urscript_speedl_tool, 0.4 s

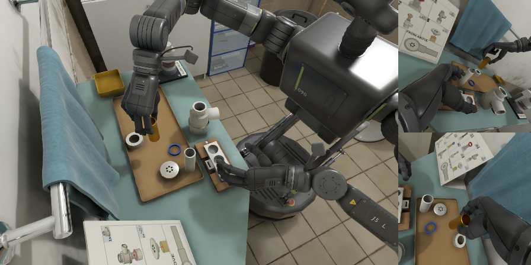R -111 472 350, -1 100 0, -24 -1 -97, 25, tips 15 27 125, 24 67 125, 6 67 126, -10 41 58, -22 41 52. L 117 517 285, -54 34 77, 82 0 57, 85, tips 15 3 124, 21 -96 126, 4 -97 126, -13 -97 122, -28 -97 106. Base. Camera 1392, 3 82 57, 100 -4 0

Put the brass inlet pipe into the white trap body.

speedl(in_tool([0.157, -0.190, -0.090, 0.00, 0.00, 0.00]), a=5) # right
rq_move(229) # right
set_thumb([0.000, 0.000, 0.000]) # right
set_index([0.000, 0.000, 0.000]) # right
set_middle([0.000, 0.000, 0.000]) # right
set_ring([0.000, 0.000, 0.000]) # right
set_little([-0.001, 0.003, -0.002]) # right
speedl(in_tool([0.000, 0.000, 0.000, 0.00, 0.00, 0.00]), a=5) # left
rq_move(28) # left
set_thumb([0.000, 0.000, 0.000]) # left
set_index([0.000, 0.000, 0.000]) # left
set_middle([0.000, 0.000, 0.000]) # left
set_ring([0.000, 0.000, 0.000]) # left
set_little([0.000, 0.000, 0.000]) # left
set_base([0.000, 0.000, 0.000])
